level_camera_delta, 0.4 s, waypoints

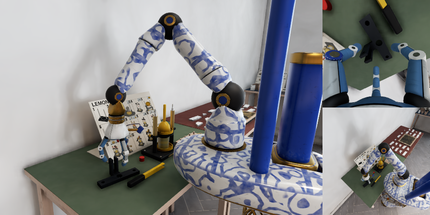R -164 404 779, -1 100 0, -34 0 -94, 78, tips 0 -47 147, 41 23 147, -41 23 147. Base. Camera 493, 1 24 97, 100 -2 0

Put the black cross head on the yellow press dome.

R501552499500500500483t500510500i493496500m508496500 B500500500
